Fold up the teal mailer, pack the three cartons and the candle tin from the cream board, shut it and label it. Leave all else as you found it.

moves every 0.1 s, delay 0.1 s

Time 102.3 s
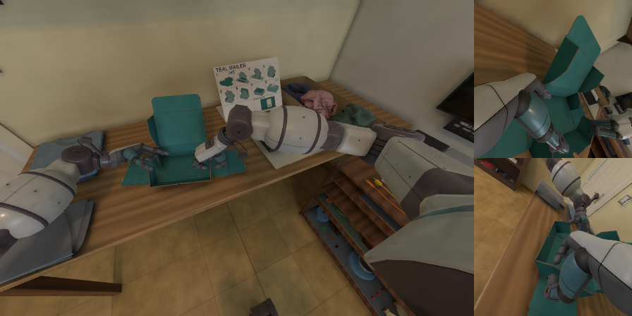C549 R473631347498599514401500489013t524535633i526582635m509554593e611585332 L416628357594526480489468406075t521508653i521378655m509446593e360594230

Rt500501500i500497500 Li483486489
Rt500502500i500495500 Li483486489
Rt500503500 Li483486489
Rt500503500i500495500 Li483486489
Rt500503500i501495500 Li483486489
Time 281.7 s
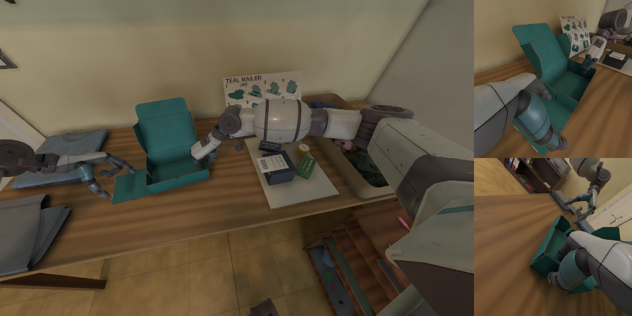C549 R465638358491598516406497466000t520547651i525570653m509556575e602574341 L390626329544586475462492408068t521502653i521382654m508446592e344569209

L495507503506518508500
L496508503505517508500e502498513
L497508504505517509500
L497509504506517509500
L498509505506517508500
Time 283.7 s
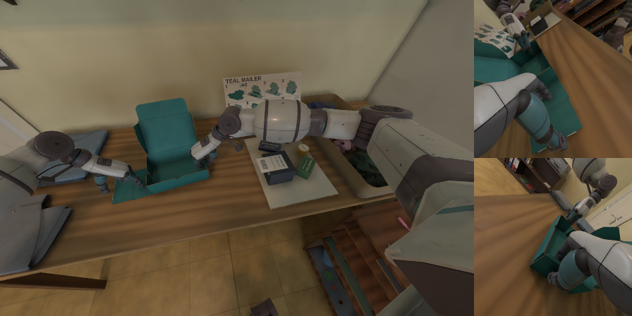C549 R464639359492598516406497466000t520546651i525570653m509556575e602575341 L385641332486599496407485468067t521502653i522383655m508446593e348573222

Rt500501500m500500502 Li499498500
Rt500502499i500502500 L498514501498499504500
Rt500501499i499502500m500499503 Li499498500
Ri500501500 L499514502i499497500
Rt501501499m500499504
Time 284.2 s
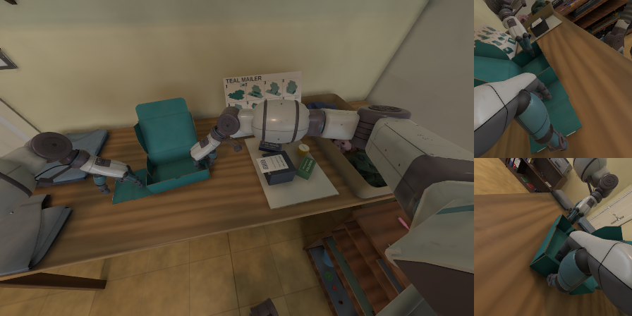C549 R464640358493598516406499466001t520542652i525572653m509556572e601575341 L385642332488599497406488467068t521502653i522383655m508446593e348573221

Rt501502499m500500505
Rm500500506
Rt501503500m500500507 Li499496499
hold
Rm500500508 Li498495498
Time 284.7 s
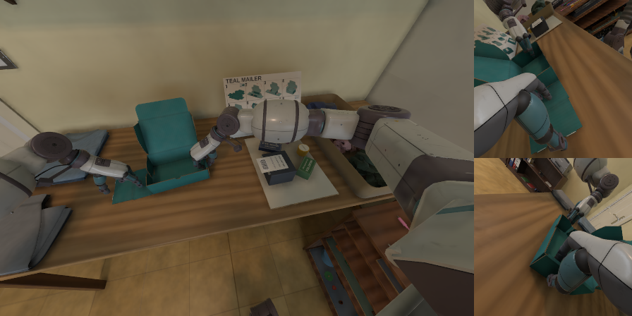C549 R464640358493598517406499466002t520542652i525572653m509555572e601575342 L385642332488599497406488467067t521502653i522384655m508446593e348573221

Rt501503499m500500509
hold
Rm500500510 Li498494499
Rm500501510
R503520502m500501510
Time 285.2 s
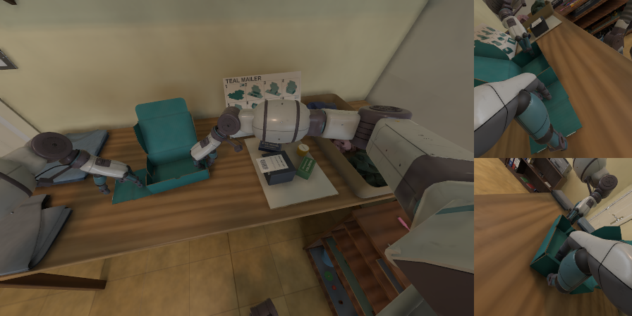C549 R464640358492598517406498466000t520543651i525572653m509556574e602575341 L385642332488599496406487468067t521502653i521383655m508446593e348573221

R502517502m500501510
R501514502 Li499494498
R501511502t500501500 Li499493498
R500509502m500499508
R500506502
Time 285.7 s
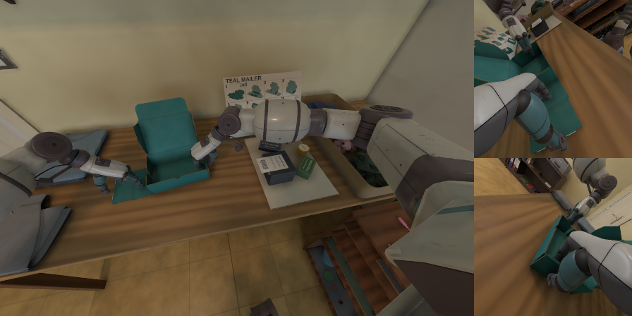C549 R465639358492598516406498466000t520544651i525573653m509556579e602574341 L385642331488599496406488468068t521502653i522383654m508446593e348573220

R500504502m500500506
R499502502i500499500
R499502502t500499500m500500504 Li498493499
Rm500500502
Ri500498499m500499500
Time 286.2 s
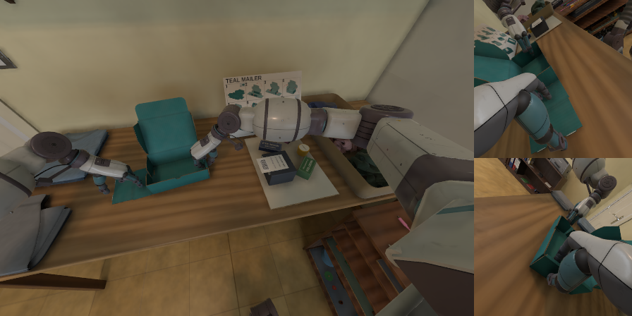C549 R465638358493599515406498466000t520543651i525573653m509556584e602574341 L385642331488599496406488468068t521502653i522382655m508446593e348573220

R499503501m500500499 L500514501
Rm500500498 Li497493498
R499502502t500498500i499500500m500500497
R498499502500500499500t500491501i498508501m500498501
R498496501500500498500t501486502i497515502m500498505
R497494501501500498500t501485501i497518501m500500504
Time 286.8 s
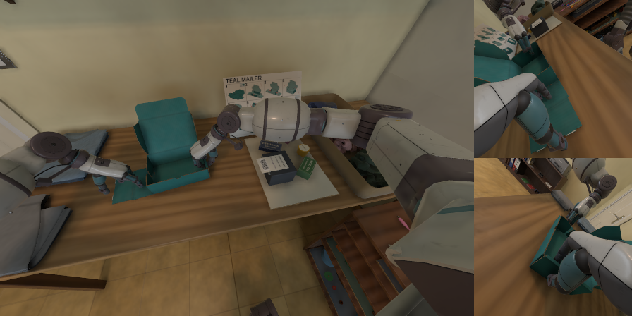C549 R465638358493599515406499466004t520540652i524573653m509555582e602574341 L385642331488599496406488468068t521502653i522382655m508446593e348573220

R496495501501500498500t501488501i498514501m500500503
R494498501501501497500m500500503
R493501500501501495500t500496500m499500507
R493504499502501494500
R492506499502501493500t500499500 Li497493498
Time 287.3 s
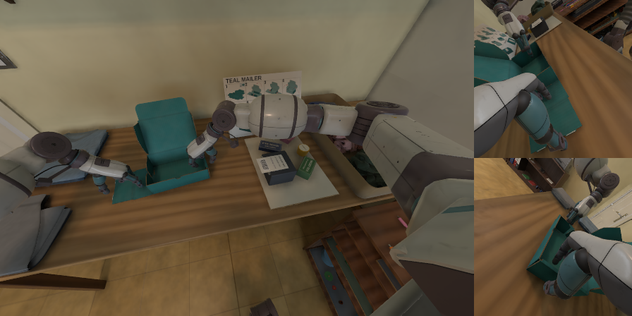C549 R463635357498598517406504467029t521524653i522593655m509554589e598572343 L385642331488599496406488468068t521502653i522382655m508446593e348573220

R492514498502501493500
R492520499502501494500
R494522499501501496500
R497519501
R499518502e497504500
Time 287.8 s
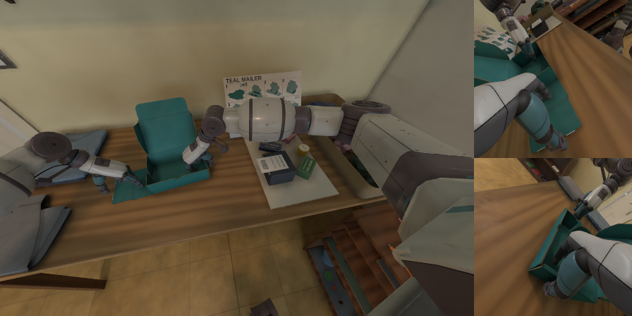C549 R460642356509597521406515469030t521523653i522593655m508554593e590574345 L385642331489599496406488468068t521502653i521382655m508446593e348573220

R500520502 L500511501
R501521502 L498498502e498492502
Ri499504501 L496486502t500499500i500499500
Rt501504500i499506501 L492480501499499503500t500495500i502508501
Rt501505500i499508502 L489485498t500492500i502514501
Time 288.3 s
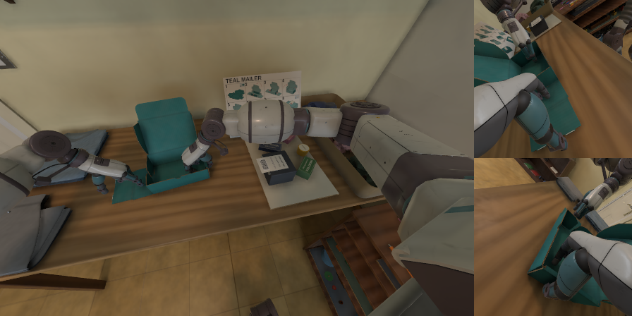C549 R459643355506598520406512469032t521519653i522588653m508554593e591574345 L384639331486599495407485467071t521502653i519377653m508446593e347571220

Rt501506500i499508502 L486492497500500499500t500490500i502513501
Rt501506500i499509502 L484496498500500498500t500490499i501511498
L483497498500499498500t500490495i501511492
Rt501507499i499510502 L485497498500499498500t501492493i500504497
Ri499511502 L486498498501500497500t500497496i500503495
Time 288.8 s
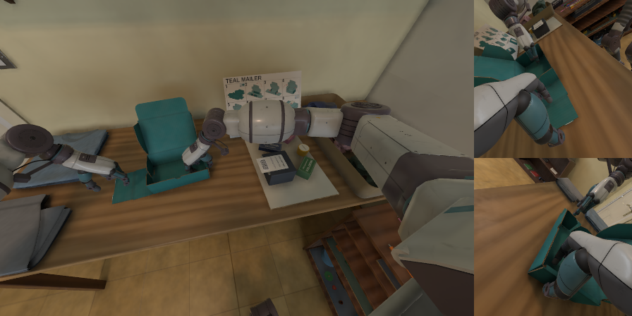C549 R459643356505598520406511469031t521520654i522589654m508554593e591574345 L377633329487599496407487466043t522486651i522400650m508446593e346569216

Rt501507499i499512502 L487499499t500499497i500501497
Ri498512502 L487500499500500497500t500499498i500501500
Rt501507499i498513502 L489501500500500497500t500493496i500504501m500500499
Ri498514502 L491502500501500497500t500498496i500501497m500500501
Rt501507499 L493502501501500497500t501496491i502505489
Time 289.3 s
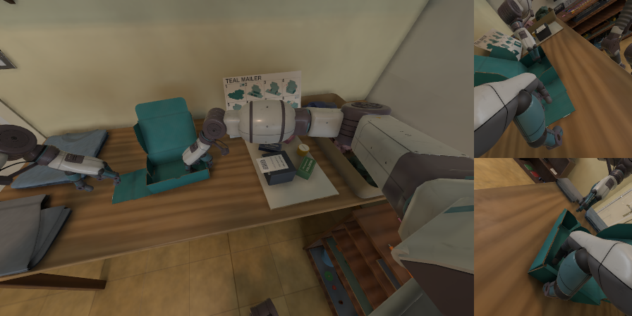C549 R459643356505598520406511469030t521522653i522590654m508554593e591574345 L372632327492600497406491467038t522482646i522401649m508446592e345569214

Rt501507499i498515502 L494503502501500497500t502495489i503505487m500500501
L495504503501500496500t501492491i502508491
Rt501507499i498516501 L497505503501500496500t500496500i500503500m500500499e500500499
L499506503501500496500t501490497i501510496m500500496
Ri498517501 L499506504501500496500t501502499i501502499m501500500
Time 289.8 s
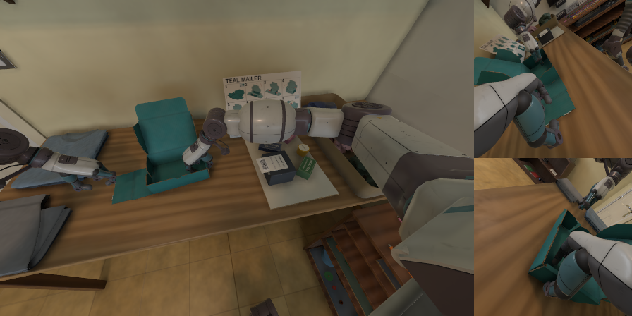C549 R459642356504598520406511469030t521522653i522590655m508554593e591575345 L370632327497600500406497466025t524473634i525411636m508446593e345570213

Ri498517501 L499506504501500496500t500501498i500500499m500500501
Ri498518501 L500506504501500496500t500502500i500497501
Rt501507500 L501507504501500496500
Ri498519501 L500507504501500496500
L499506504501500496500
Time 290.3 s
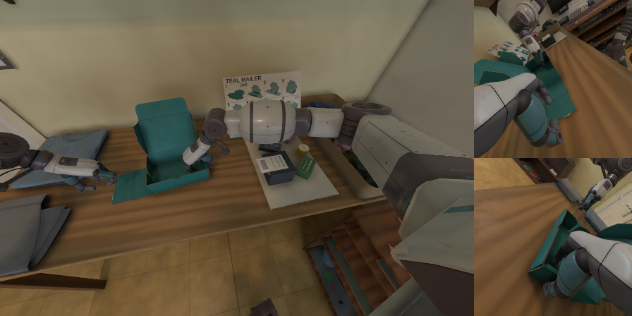C549 R459643356504598520406511469029t521523653i522591655m508554593e591575345 L371634328504600502406504467022t524471633i525413635m508446593e345571213

Rt501507499i498520500 L499506504501500496500
L500506504501500496500
Ri497520500
Ri497520501
L498503502
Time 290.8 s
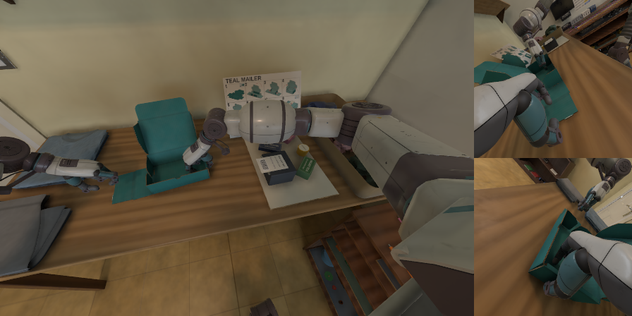C549 R459643356505598520406511469029t521524653i522592654m508554593e591574345 L372635329510599504406511467021t524471633i526413635m508446593e346574213

Ri497521501
Rt502505499
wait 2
Ri497522500 L498503501
hold
Rt501504499
Ri497523500
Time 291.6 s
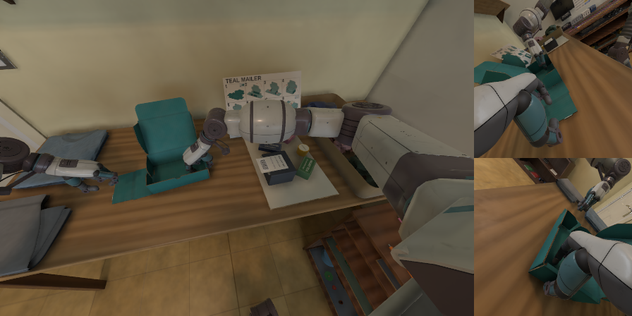C549 R459643356505598520406511468029t521524653i522592654m508554593e591574345 L372635329510599504406510467021t524471633i526413635m508446593e346574212

Rt501504500
hold
Rt501504500 L500514504
Ri497524500 L502531507
Rt501503500 L504541507e506515509
L504538506e505512507
L506524506501500498500
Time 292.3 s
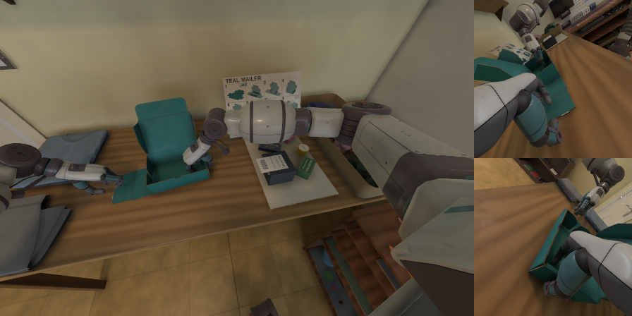C549 R459642356505598520406511469029t521523653i522592654m508554593e591574345 L373646330510599504406511467021t524471633i526413635m508446593e348578215

Ri497525500 L511511507502500494500
L514506507502500493500
L512506506
L508505505499500501500
Rt501502499 L506502504497500506500
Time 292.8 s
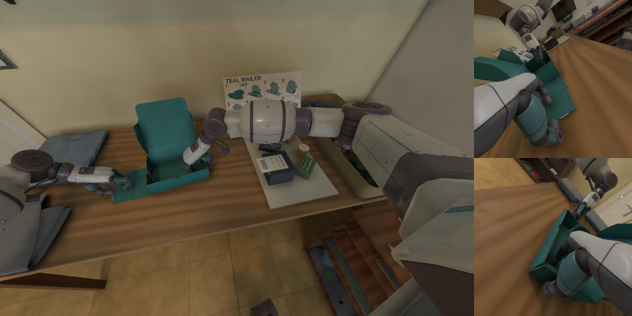C549 R460642356505598520406511469029t521524653i522592655m508554593e591574345 L377648332515599506407517467022t524472633i526413635m508446593e349581216

Ri497526499 L505498504497500506500t500498500
Ri497527499 L505494504t500497499
L504494503500501500500t500495498
L503497503
Lt500493497
